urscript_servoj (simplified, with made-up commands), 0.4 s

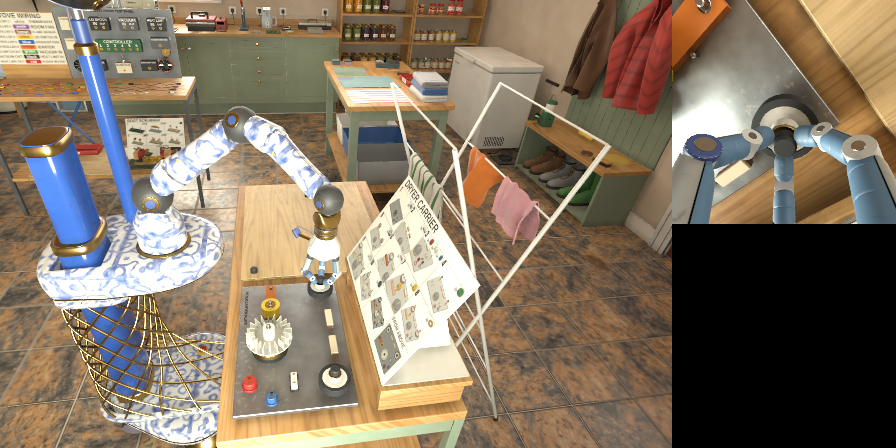R joints -3 48 -49 84 35 67 -70, 517 -240 73, -6 0 -100, 94 32 -6, 20, tips 0 -19 145, 17 9 146, -14 8 145. Torso joints 527. Base. Camera 389 -1097 837, 16 82 -56, 99 -16 4
servoj([-0.0610, 0.8384, -0.8515, 1.4747, 0.6112, 1.1683, -1.2177])
rq_move(219)
set_thumb([0.000, -0.019, 0.145])
set_index([0.017, 0.009, 0.146])
set_middle([-0.014, 0.008, 0.145])
set_torso([0.527])
set_base([0.000, 0.000, 0.0000])

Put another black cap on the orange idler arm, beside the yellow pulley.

servoj([-0.0728, 0.8114, -0.8603, 1.4720, 0.5908, 1.1911, -1.2119])
set_thumb([0.000, -0.019, 0.144])
set_index([0.017, 0.010, 0.146])
set_middle([-0.014, 0.008, 0.144])
set_base([0.000, 0.000, 0.0001])
